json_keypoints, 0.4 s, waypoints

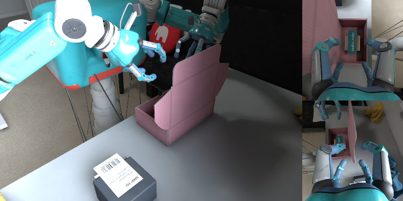R 525 -103 310, 14 74 -66, 71 -53 -45, 52, tips 0 -33 123, 33 0 123, 0 33 123, -33 0 123. L 448 130 216, 6 -59 -81, -68 -61 39, 81, tips 0 48 123, 46 0 123, 0 -46 123, -46 0 123. Camera 926 -427 575, -63 50 -59, 64 77 -2
{"right": {"points": [508.3, -191.9, 388.5, 498.9, -83.8, 325.9, 550.4, -122.3, 293.2], "thumb": [0.0, -32.8, 123.2], "index": [32.7, 0.0, 123.0], "middle": [0.0, 32.7, 123.0], "ring": [-32.7, 0.0, 123.0]}, "left": {"points": [441.0, 200.5, 312.7, 414.1, 99.2, 235.6, 482.8, 161.0, 196.0], "thumb": [0.0, 47.8, 123.5], "index": [46.0, 0.0, 123.3], "middle": [0.0, -46.2, 123.2], "ring": [-45.9, 0.0, 123.1]}}

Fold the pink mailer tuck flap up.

{"right": {"points": [519.6, -155.9, 383.6, 510.8, -47.0, 322.1, 562.8, -85.8, 289.0], "index": [32.2, 0.0, 123.2], "middle": [0.0, 32.2, 123.2], "ring": [-32.2, 0.0, 123.2]}, "left": {"points": [441.5, 267.7, 384.0, 425.2, 159.6, 315.7, 489.2, 215.9, 276.0], "thumb": [0.0, 45.4, 123.5], "index": [35.6, 0.0, 122.3], "middle": [0.0, -35.2, 122.2], "ring": [-36.6, 0.0, 122.1]}}
